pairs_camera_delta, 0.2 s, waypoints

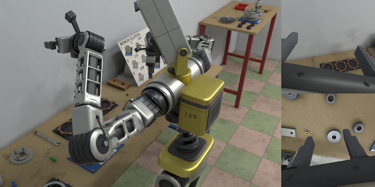R 59 -111 1623, 1 84 54, 17 -53 83, 56. L -258 -174 993, -57 -16 80, 81 -22 54, 110. Base. Camera 956, -1 -84 -54

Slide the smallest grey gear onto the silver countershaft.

R: position x=-13 y=+12 z=+16 rotation rx=-0.1 ry=-0.4 rz=-0.3 | L: position x=+0 y=+0 z=+0 | base forward=+0 left=+0 turn_left=+0.0
